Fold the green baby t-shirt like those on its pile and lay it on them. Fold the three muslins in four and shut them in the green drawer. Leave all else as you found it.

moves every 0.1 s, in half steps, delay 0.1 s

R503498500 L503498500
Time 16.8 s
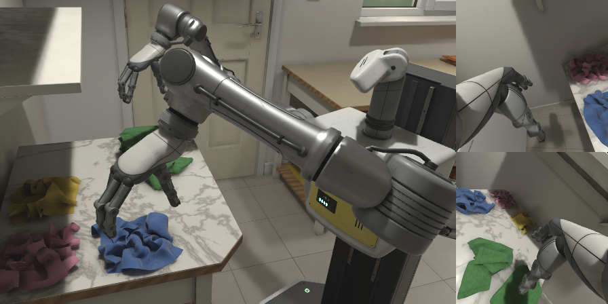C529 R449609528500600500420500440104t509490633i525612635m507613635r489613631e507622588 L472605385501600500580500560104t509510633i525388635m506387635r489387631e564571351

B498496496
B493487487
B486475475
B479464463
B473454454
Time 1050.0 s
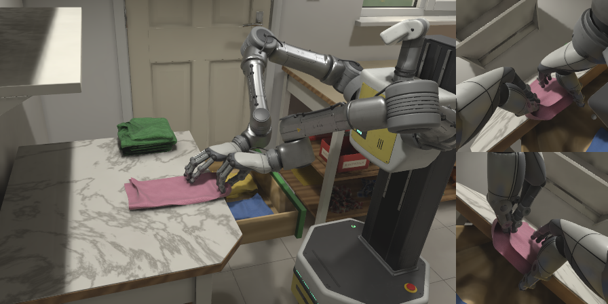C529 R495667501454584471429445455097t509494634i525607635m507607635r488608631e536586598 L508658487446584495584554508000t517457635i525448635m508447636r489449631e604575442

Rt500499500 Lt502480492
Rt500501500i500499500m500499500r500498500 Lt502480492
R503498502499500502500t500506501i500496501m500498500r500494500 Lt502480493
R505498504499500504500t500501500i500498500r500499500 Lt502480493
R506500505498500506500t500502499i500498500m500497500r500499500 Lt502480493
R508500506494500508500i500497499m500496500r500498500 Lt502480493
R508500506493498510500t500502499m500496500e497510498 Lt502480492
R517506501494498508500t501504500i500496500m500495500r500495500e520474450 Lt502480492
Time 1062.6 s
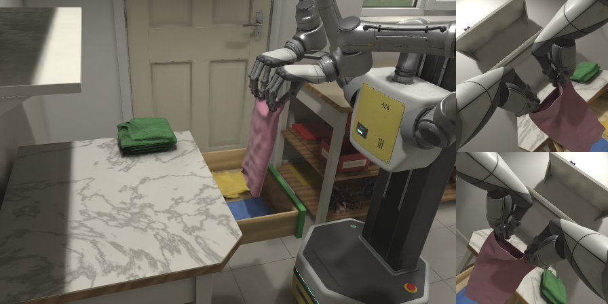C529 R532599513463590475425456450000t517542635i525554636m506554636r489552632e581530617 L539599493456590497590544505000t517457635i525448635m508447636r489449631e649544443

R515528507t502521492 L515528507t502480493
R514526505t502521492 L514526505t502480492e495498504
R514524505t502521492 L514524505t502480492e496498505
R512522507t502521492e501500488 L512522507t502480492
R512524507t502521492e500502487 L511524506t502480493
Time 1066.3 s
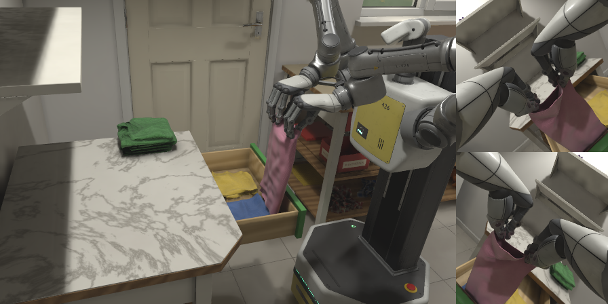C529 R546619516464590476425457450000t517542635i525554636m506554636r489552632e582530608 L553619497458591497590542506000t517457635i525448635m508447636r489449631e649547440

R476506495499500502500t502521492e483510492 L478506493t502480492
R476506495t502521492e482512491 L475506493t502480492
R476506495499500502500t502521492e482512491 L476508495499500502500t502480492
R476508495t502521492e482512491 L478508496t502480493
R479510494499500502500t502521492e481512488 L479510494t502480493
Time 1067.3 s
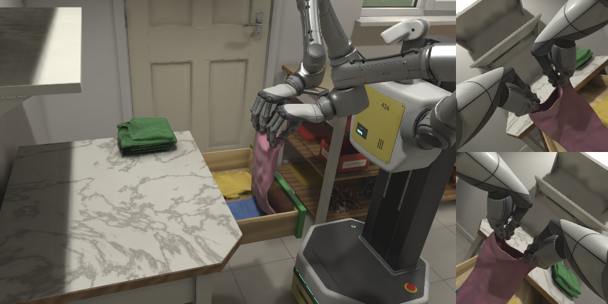C529 R534625512463589475426455450000t517542635i525554636m506554636r489552632e574535604 L541625493456590497589544506000t517457635i525448635m508447636r489449631e639549441

R479516494t502521492e479516489 L479516494500500503500t502480493
R478516496498500503500t502521492e480518487 L479516494t502480493
R479518494t502521492e480520487 L479518494499500504500t502480492
R479518494t502521492e477520487 L479518494t502480492
R479520494499500502500t502521492e477520487 L479518494t502480492
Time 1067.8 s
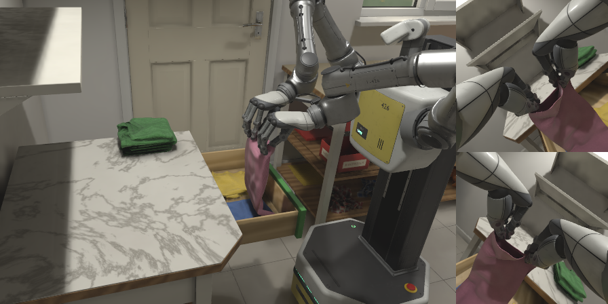C529 R528630510461589474426454451000t517542635i525554636m506554636r489552632e570539601 L535630491454589497589546506000t517457635i525448635m508447636r489449631e633552440

R478520496498500503500t502521492e477520487 L478520493500500503500t502480493
R478520496t502521492 L479520494t502480493
R481518495t502521492 L481518495t502480493
R485516496499500502500t502521492 L485516496499500502500t502480492
R490510497t502521492 L491510498t502480492
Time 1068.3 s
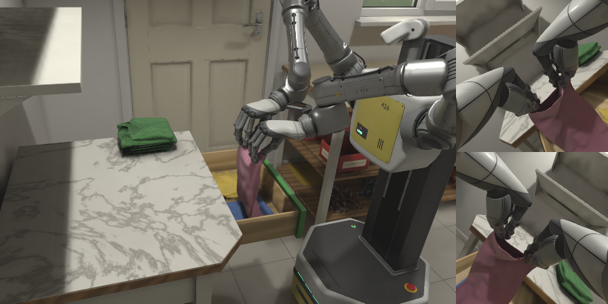C529 R523635508460588474427452451000t517542635i525554636m506554636r489552632e564544598 L529635489453588497588547506000t517457635i525448635m508447636r489449631e628556440

R494504501t502521492 L496506499t502480492
R499500502t502521492 Lt502480493
Rt502521492 L500498503t502480493
Rt502521492 Lt502480493
Rt502521492 Lt502480492
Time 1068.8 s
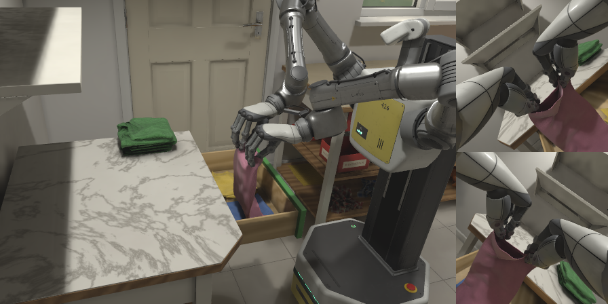C529 R521637508460588473427452451000t517542635i525554636m506554636r489552632e563545597 L527637488452588497587548506000t517457635i525448635m508447636r489449631e626558439

Rt502521492 Lt502480492
Rt502521492 Lt502480492
R499500502t502521492 L499500502t502480493
R496502502t502521492 L497502500t502480493
R493508500t502521492 L493508500t502480493
R487514497t502521492 L487512497t502480492
R482518497t502521492 L482516497t502480492
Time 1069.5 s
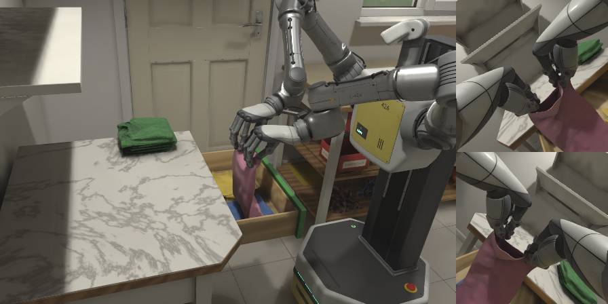C529 R520638507460588473427452451000t517542635i525554636m506554636r489552632e562546596 L526638488452588497587548506000t517457635i525448635m508447636r489449631e625558439

R482520497t502521492 L481520495499500502500t502480492
R482520497497500500500t502521492 L482520497t502480493
R482522497t502521492 L484520498t502480493
R484522498t502521492 L484520498t502480493
R487522497t502521492 L487522497t502480492
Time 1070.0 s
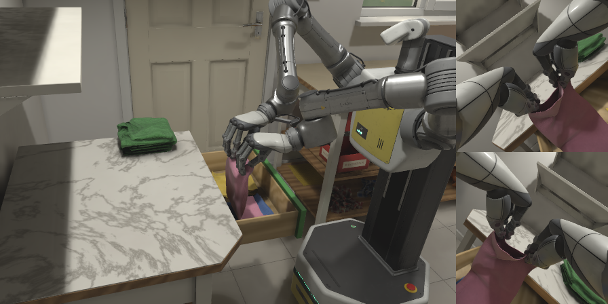C529 R514644506460587472427451451000t517542635i525554636m506554636r489552632e558551595 L521644486452587497587548506000t517457635i525448635m508447636r489449631e620562439

R488522499t502521492 L487522497t502480492e478514503
R488520499500500500500t502521492 L487522497t502480492
R488522499501500498500t502521492e491516486 L488520499500500500500t502480493
R488522499t502521492 L490520500t502480493
R493522500t502521492 L493522500501500498500t502480493
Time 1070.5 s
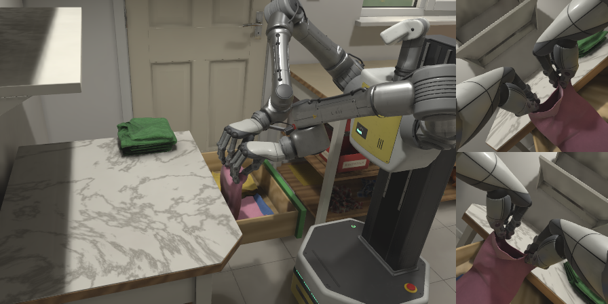C529 R511651505461588473427452451000t517542635i525554636m506554636r489552632e554557591 L517651485452588497587548506000t517457635i525448635m508447636r489449631e614567439

R494522501501500498500t502521492 L494522501t502480492
R499524502502500497500t502521492 L499524502500500497500t502480492
R503522502504500495500t502521492 L503524502499502494500t502480492
R509524504504500495500t502521492 L509526504499502492500t502480493
R512526507503498492500t502521492 L512526507499502492500t502480493
